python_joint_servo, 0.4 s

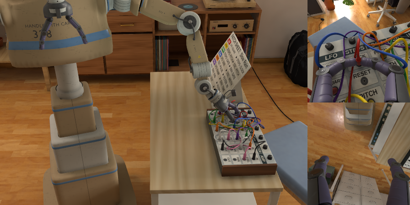R joints 142 -13 -95 78 -84 52 91, 283 10 1239, 0 0 -100, 0 100 0, 126, tips 0 -74 146, 0 74 147. L joints 56 62 -117 66 -12 -41 -115, 361 708 803, 37 66 -66, 87 -49 -1, 5, tips 0 11 130, 0 -11 131. Torso joints 579. Base. Camera 1421 9 1732, -79 22 -57, 28 96 -2
right.servo_j([2.474, -0.218, -1.657, 1.369, -1.467, 0.914, 1.597])
right.gripper.move(0.126)
right.move_thumb(0.000, -0.074, 0.146)
right.move_index(0.000, 0.074, 0.147)
left.servo_j([0.974, 1.085, -2.046, 1.150, -0.216, -0.713, -2.001])
left.gripper.move(0.005)
left.move_thumb(0.000, 0.011, 0.130)
left.move_index(0.000, -0.011, 0.131)
torso.move(0.579)
base.move(0.000, 0.000, 0.000)

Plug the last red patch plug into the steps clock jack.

right.servo_j([2.478, -0.225, -1.665, 1.357, -1.467, 0.920, 1.588])
left.servo_j([0.941, 1.045, -2.046, 1.084, -0.203, -0.685, -1.988])
left.gripper.move(0.000)
left.move_thumb(0.000, -0.008, 0.116)
left.move_index(0.000, 0.018, 0.108)
